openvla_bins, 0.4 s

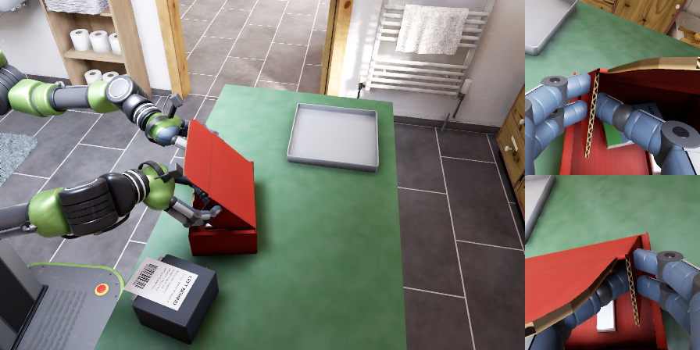R -102 51 791, 79 28 54, 7 84 -54, 0, tips 0 7 138, 12 22 146, -12 25 145. L -111 -59 906, 90 38 20, -4 54 -84, 0, tips 0 -8 137, 12 -23 147, -12 -26 145. Base. Camera 737, 0 -71 -70

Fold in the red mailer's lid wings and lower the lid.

128 128 128 128 128 128 2 128 118 134 128 151 136 128 138 131 128 128 128 128 128 128 0 128 128 128 128 128 128 128 128 128 128 128 128
